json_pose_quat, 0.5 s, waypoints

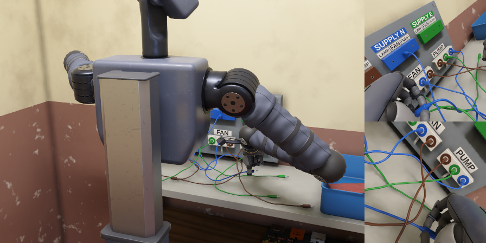R 441 -197 48, 4 -8 -100, 99 15 3, 0, tips 18 36 105, 19 56 107, 7 45 62, -10 43 55, -22 42 51. L 491 57 146, 13 -34 -93, -77 56 -31, 0, tips 18 -37 104, 19 -56 107, 6 -45 63, -10 -43 56, -22 -42 50. Base. Camera -971 -456 673, 90 34 -28, 35 -94 -2
{"right": {"position": [0.441, -0.197, 0.048], "rotation": [0.044, 0.650, 0.758, -0.017], "gripper": 0.000, "thumb": [0.018, 0.036, 0.105], "index": [0.019, 0.056, 0.107], "middle": [0.007, 0.045, 0.062], "ring": [-0.010, 0.043, 0.055], "little": [-0.022, 0.042, 0.051]}, "left": {"position": [0.491, 0.057, 0.146], "rotation": [0.015, 0.433, -0.882, 0.184], "gripper": 0.000, "thumb": [0.018, -0.037, 0.104], "index": [0.019, -0.056, 0.107], "middle": [0.006, -0.045, 0.063], "ring": [-0.010, -0.043, 0.056], "little": [-0.022, -0.042, 0.050]}, "base": [0.000, 0.000, 0.000]}

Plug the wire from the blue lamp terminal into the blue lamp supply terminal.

{"right": {"position": [0.441, -0.198, 0.048], "thumb": [0.020, 0.055, 0.095], "index": [0.024, 0.036, 0.089], "ring": [-0.010, 0.043, 0.056], "little": [-0.022, 0.042, 0.050]}, "left": {"position": [0.511, 0.037, 0.174], "rotation": [-0.020, 0.262, -0.947, 0.184], "thumb": [0.022, -0.057, 0.093], "index": [0.024, -0.036, 0.092], "middle": [0.006, -0.044, 0.063], "ring": [-0.010, -0.042, 0.057]}}
